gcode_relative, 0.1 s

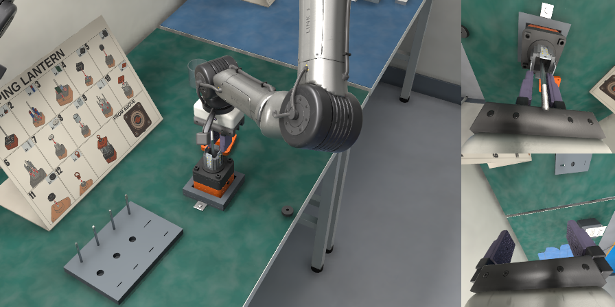R 576 -150 359, 0 0 -100, 0 100 0, 94. L 155 94 122, 0 0 -100, 0 -100 0, 20. Base. Camera 1008 584 1046, -63 -34 -70, -47 88 -1

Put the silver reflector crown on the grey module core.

T2 G91 G1 X-0.2 Y-0.1 Z3.8 A0.0 B0.0 C0.0 S27.7
